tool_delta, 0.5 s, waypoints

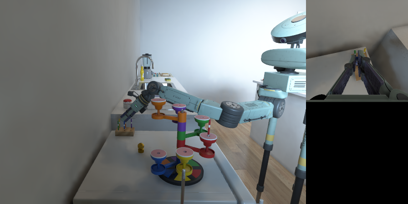R -154 341 977, -68 71 18, 25 0 97, 4. Base. Camera 1292, 0 25 97, 100 0 0

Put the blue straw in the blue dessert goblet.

R549385376493500507496 B500500500
